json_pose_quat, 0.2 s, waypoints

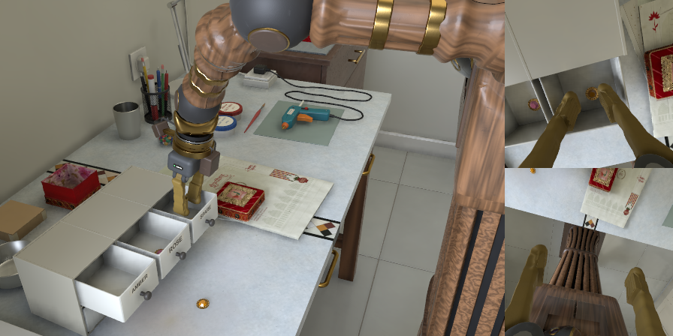R 364 18 426, 0 0 -100, 0 -100 0, 100. L 568 166 118, 18 -2 -98, -7 -100 0, 25. Camera 183 813 647, 32 -79 -53, -93 -37 0
{"right": {"position": [0.364, 0.018, 0.426], "rotation": [0.002, 1.000, 0.000, -0.001], "gripper": 0.100}, "left": {"position": [0.568, 0.166, 0.118], "rotation": [0.005, 0.995, -0.035, 0.089], "gripper": 0.025}}

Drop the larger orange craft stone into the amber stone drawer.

{"right": {"rotation": [0.001, 1.000, 0.000, 0.000]}, "left": {"position": [0.544, 0.173, 0.156], "rotation": [0.005, 0.996, -0.036, 0.086], "gripper": 0.024}}
